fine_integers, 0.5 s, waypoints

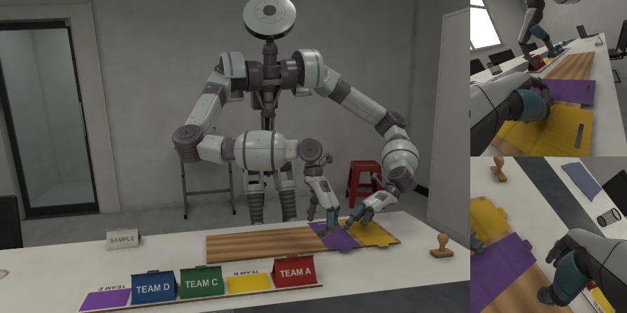R 612 -11 98, -27 -17 -95, 92 24 -31, 57, tips 21 19 154, 30 97 155, 5 97 155. L 515 201 14, -14 -39 -91, -59 77 -24, 0, tips 44 -96 117, 40 -136 149, 7 -50 80. Base. Camera 1549 -427 564, -97 15 -21, 16 99 -6
61191,-1080,9781,-18060,-23816,4611,5743,2082,1939,15357,2987,9709,15502,544,9735,15456,51502,20082,1386,8473,-27113,4937,0,4413,-9622,11706,3998,-13595,14930,728,-4964,7986,0,0,0

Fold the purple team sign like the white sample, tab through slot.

61055,7054,9374,-17087,-24454,5161,5770,2094,1915,15357,2985,9725,15502,548,9742,15452,51512,20087,1421,8473,-27112,4955,0,4412,-9616,11702,3992,-13601,14926,725,-4965,7984,-13,-3,-1
